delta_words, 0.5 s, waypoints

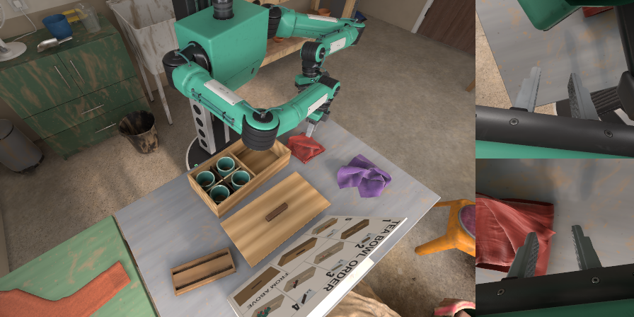R 293 767 720, -9 99 -13, 58 16 80, 41. L 286 704 835, 6 97 -25, -98 1 -20, 34. Base. Camera 800, -2 80 60, 100 3 0

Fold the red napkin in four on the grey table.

R right 3 down 18 away 4 tipaway 0 close 19 L near 1 tipaway 0 B500500500
